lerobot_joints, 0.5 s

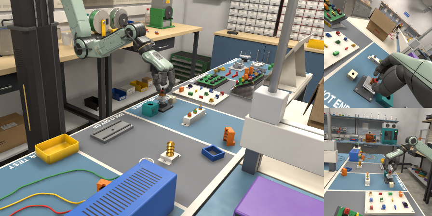R joints 18 17 102 4 -78 -4, 666 -154 971, 6 -1 -100, 97 -22 6, 21, tips 20 36 148, 31 76 150, 8 77 150, -13 49 79. Torso joints 728. Camera 1037 -1266 1412, -29 86 -41, 94 34 6
{"j1.pos": 17.9, "j2.pos": 16.5, "j3.pos": 101.9, "j4.pos": 3.7, "j5.pos": -78.0, "j6.pos": -4.3, "grip.pos": 19, "thumb_x.pos": 19.5, "thumb_y.pos": 36.0, "thumb_z.pos": 148.4, "index_x.pos": 31.1, "index_y.pos": 76.4, "index_z.pos": 149.8, "middle_x.pos": 7.9, "middle_y.pos": 76.6, "middle_z.pos": 150.0, "ring_x.pos": -13.4, "ring_y.pos": 48.6, "ring_z.pos": 79.3, "t1.pos": 727.6}

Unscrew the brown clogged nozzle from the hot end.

{"j1.pos": 6.7, "j2.pos": 19.5, "j3.pos": 97.5, "j4.pos": -27.8, "j5.pos": -87.0, "j6.pos": 40.1, "grip.pos": 10, "thumb_x.pos": 19.5, "thumb_y.pos": 40.0, "thumb_z.pos": 148.4, "index_x.pos": 31.1, "index_y.pos": 70.7, "index_z.pos": 149.8, "middle_x.pos": 7.9, "middle_y.pos": 70.2, "middle_z.pos": 150.0, "ring_x.pos": -13.4, "ring_y.pos": 48.2, "ring_z.pos": 79.1, "t1.pos": 727.6}
